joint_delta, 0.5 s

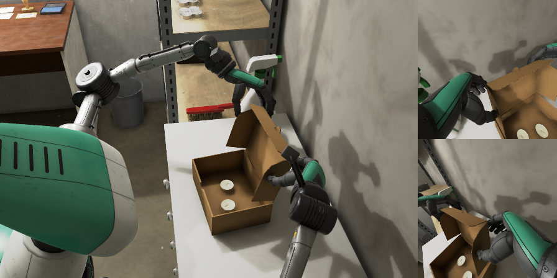R joints 111 20 -58 79 -83 60 -134, 625 114 179, -33 72 -61, 89 45 3, 53, tips 15 13 124, 21 80 125, 4 80 125, -12 81 122, -28 83 109. L joints -9 105 58 94 119 -63 24, 606 315 182, 4 -51 -86, -100 4 -8, 53, tips 14 -13 124, 21 -81 126, 4 -80 125, -12 -81 122, -28 -83 110. Torso joints 51. Camera 371 -446 795, 11 74 -66, 99 -15 0

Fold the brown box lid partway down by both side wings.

R492507492543472469518499t501501500i500499500m500500500r500500500 L513471496556471525528499t502499500i500500500m500500500r500500500l500500500
